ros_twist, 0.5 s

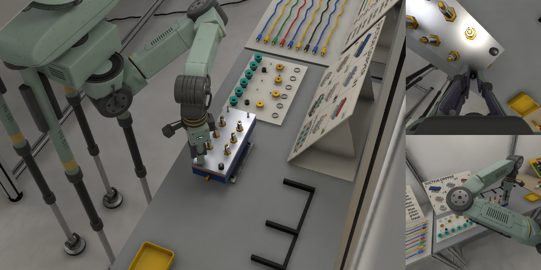R 551 -33 961, 0 0 -100, 73 -69 0, 13. Base. Camera 1073 -720 2029, -39 53 -75, 85 52 -8

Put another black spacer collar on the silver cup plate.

twist: {linear: {x: 0.000, y: 0.000, z: -0.011}, angular: {x: 0.00, y: 0.00, z: 0.00}}
gripper: {position: 0.007}
cmd_vel: {linear: {x: 0.000, y: 0.000}, angular: {z: 0.000}}
